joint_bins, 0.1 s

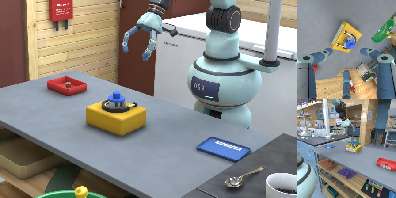R joints -1 10 116 -1 20 -4, 531 3 244, 48 0 -88, 87 11 48, 79, tips 0 -48 146, 41 24 146, -41 24 146. Torso joints 312. Base. Camera 1761 1098 680, -72 -61 -35, -66 75 5

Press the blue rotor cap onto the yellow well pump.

128 128 127 128 128 128 142 128 128 128 128 128 128 128 128 128 128 128 128 128
